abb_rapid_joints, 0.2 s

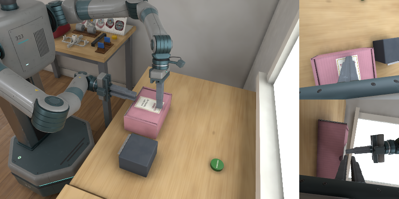R joints 82 11 -114 124 -13 -111 18, 630 31 908, 100 9 -3, 3 0 100, 12. L joints 102 20 -104 74 106 -66 58, 753 39 900, 16 -27 -95, 8 -96 28, 0. Torso joints 579. Base. Camera 989 -640 1564, -29 69 -66, 90 42 5
T_ROB_R: MoveAbsJ [82.0,10.8,-113.7,123.8,-13.1,-111.1,18.0], vmax, fine, tool0;
T_ROB_R: g_MoveTo 12.3;
T_ROB_L: MoveAbsJ [102.4,19.7,-103.9,74.3,105.8,-66.0,57.9], vmax, fine, tool0;
T_ROB_L: g_MoveTo 0.0;
Set_torso [578.9];
Set_base [0.0,0.0,0.0];

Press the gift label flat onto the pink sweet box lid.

T_ROB_R: MoveAbsJ [81.8,10.6,-112.8,128.2,-13.6,-115.6,16.0], vmax, fine, tool0;
T_ROB_L: MoveAbsJ [102.5,19.6,-103.9,74.2,105.8,-66.0,57.9], vmax, fine, tool0;
